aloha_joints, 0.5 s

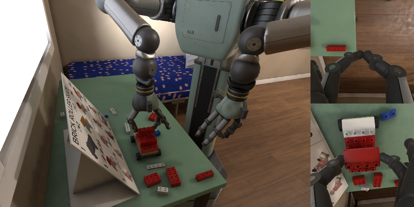R joints 98 9 -112 91 -67 8 26, 502 3 104, -2 3 -100, -83 55 4, 57, tips 0 -39 144, 23 77 145, 0 36 146, -23 82 144. L joints 109 55 -120 133 -72 -2 131, 380 255 131, -1 0 -100, -83 56 0, 0, tips 0 10 144, 23 -90 139, 0 -4 146, -23 -91 139. Torso joints 681. Base. Camera 928 355 530, -70 -51 -50, -62 79 5
[1.894, 0.964, -2.098, 2.325, -1.255, -0.038, 2.285, 0.00, 0.000, 0.010, 0.144, 0.023, -0.090, 0.139, 0.000, -0.004, 0.146, -0.023, -0.091, 0.139, 1.706, 0.154, -1.955, 1.596, -1.175, 0.148, 0.458, 0.45, 0.000, -0.039, 0.144, 0.023, 0.077, 0.145, 0.000, 0.036, 0.146, -0.023, 0.082, 0.144, 0.681, 0.000, 0.000, 0.000]

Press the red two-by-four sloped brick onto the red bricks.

[1.894, 0.963, -2.098, 2.326, -1.255, -0.038, 2.286, 0.00, 0.000, 0.009, 0.143, 0.023, -0.090, 0.139, 0.000, -0.001, 0.144, -0.023, -0.096, 0.135, 1.670, 0.146, -1.973, 1.568, -1.150, 0.123, 0.441, 0.33, 0.000, -0.012, 0.138, 0.023, 0.077, 0.146, 0.000, -0.002, 0.133, -0.023, 0.082, 0.144, 0.681, 0.000, 0.000, 0.000]
